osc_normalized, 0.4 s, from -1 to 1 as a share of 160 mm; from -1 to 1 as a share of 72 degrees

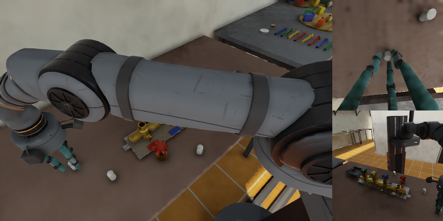R 726 -127 41, 3 -1 -100, -96 28 -3, 36. Base. Camera 364 92 552, 10 -67 -74, -99 -9 -6

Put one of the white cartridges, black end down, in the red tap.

[-0.003, 0.001, -0.027, 0.000, 0.000, 0.000, 1.00, 0.000, 0.000, 0.000]
